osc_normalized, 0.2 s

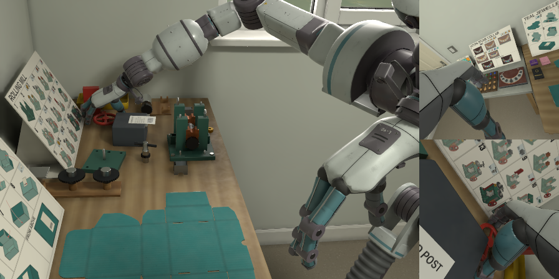R 488 -961 26, -14 -41 -90, 94 -35 1, 112, tips 21 -9 153, 34 124 155, 9 124 155. L 564 209 372, 0 0 -100, -100 0 0, 119, tips 21 14 152, 30 -130 154, 6 -130 154. Base. Camera 986 518 758, -48 -74 -47, -85 52 5

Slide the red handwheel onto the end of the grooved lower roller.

[0.000, 0.002, -0.004, 0.000, 0.000, 0.000, -0.85, -0.001, 0.008, 0.000, 0.000, -0.006, 0.000, 0.000, -0.008, 0.000, 0.000, 0.000, 0.000, 0.000, 0.000, 0.000, -1.00, 0.000, 0.000, 0.000, 0.000, 0.000, 0.000, 0.000, 0.000, 0.000, 0.000, 0.000, 0.000]
